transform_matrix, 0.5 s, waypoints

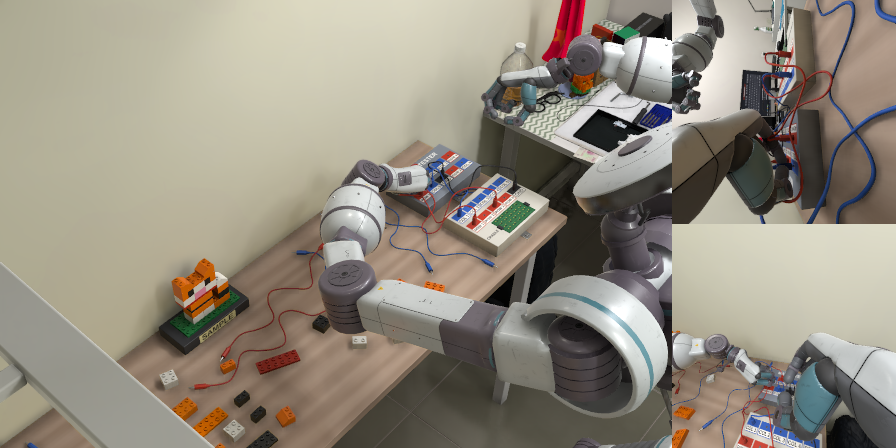R 635 -399 272, 0 57 -82, 100 1 0, 6, tips 24 39 134, 26 78 135, 9 54 92. L 817 -282 59, 51 -61 -61, 70 70 -12, 0, tips 23 -44 134, 27 -68 137, 9 -56 79. Camera -244 1157 1560, 50 -54 -68, -74 -67 -1
right matrix: -0.010 1.000 -0.002 0.635 0.818 0.009 0.575 -0.399 0.575 0.004 -0.818 0.272; gripper: 0.006; thumb: 0.024 0.039 0.134; index: 0.026 0.078 0.135; middle: 0.009 0.054 0.092
left matrix: -0.501 0.702 0.505 0.817 0.366 0.701 -0.612 -0.282 -0.784 -0.122 -0.609 0.059; gripper: 0.000; thumb: 0.023 -0.044 0.134; index: 0.027 -0.068 0.137; middle: 0.009 -0.056 0.079

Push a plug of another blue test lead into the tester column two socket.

right matrix: -0.009 1.000 -0.003 0.636 0.818 0.009 0.575 -0.399 0.575 0.003 -0.818 0.272; thumb: 0.024 0.040 0.134; index: 0.026 0.077 0.135
left matrix: -0.499 0.704 0.505 0.819 0.366 0.700 -0.613 -0.280 -0.785 -0.121 -0.607 0.042; thumb: 0.026 -0.061 0.125; index: 0.031 -0.052 0.127
